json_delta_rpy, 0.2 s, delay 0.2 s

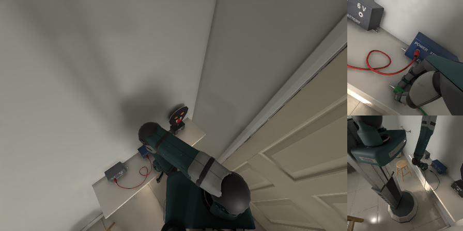R 258 303 16, -12 16 -98, 79 61 0, 9, tips 15 35 124, 21 60 125, 4 59 125. Base. Camera 13 174 1029, 59 0 -81, 1 -100 0

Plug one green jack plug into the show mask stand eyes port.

{"arm": {"position": {"x": 1.8, "y": -0.8, "z": 15.5}, "rotation": {"roll": 0.0, "pitch": 0.0, "yaw": -0.5}, "grip": 0.00}}
